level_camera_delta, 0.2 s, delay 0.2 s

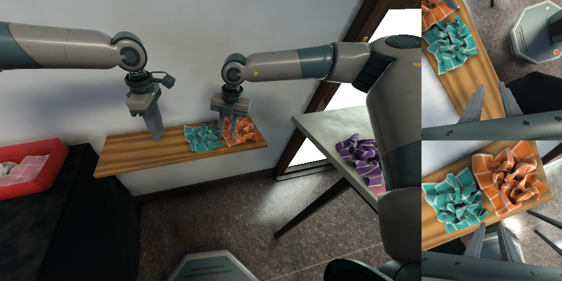R 64 430 450, -2 100 0, 95 2 -32, 31. L -185 370 395, 2 100 0, -5 0 -100, 36. Base. Head -6 46. Camera 522, 0 72 69, 100 0 0

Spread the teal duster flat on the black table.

R491533507501465500500 L519518511501493498503 B500500500
